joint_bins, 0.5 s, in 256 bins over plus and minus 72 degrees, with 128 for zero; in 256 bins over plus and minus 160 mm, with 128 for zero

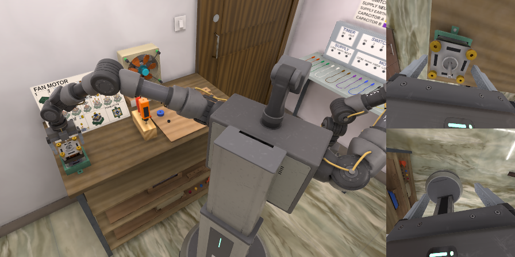R joints 127 15 -134 144 -43 -1 -156, 342 -180 914, 0 0 -100, 0 -100 0, 110. L joints 51 136 -139 66 -16 51 -66, -284 757 937, 0 0 -100, 94 -34 0, 106. Torso joints 679. Base. Camera -587 -133 1762, 61 42 -67, 58 -81 2

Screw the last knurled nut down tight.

128 128 128 128 128 128 128 255 121 125 135 123 127 135 132 245 128 128 128 128
